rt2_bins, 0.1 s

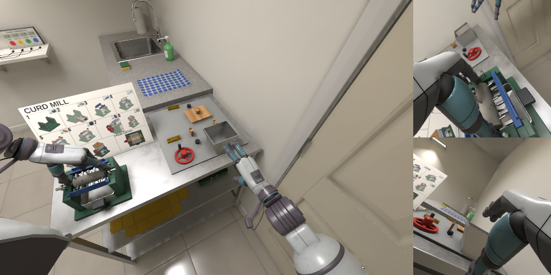R 480 -28 981, 63 44 -64, 53 36 77, 119, tips 21 -13 152, 30 129 154, 6 129 155. L 328 476 1018, 1 -1 -100, -57 82 -1, 74, tips 22 6 153, 22 -122 155, 9 -54 91. Base. Camera 105 13 1546, 66 11 -75, 16 -99 0

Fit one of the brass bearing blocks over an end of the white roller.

0 128 128 128 128 128 128 0 128 128 128 128 128 128 128 128 128 128 128 130 128 128 128 97 128 128 128 128 128 128 128 128 128 128 128 128
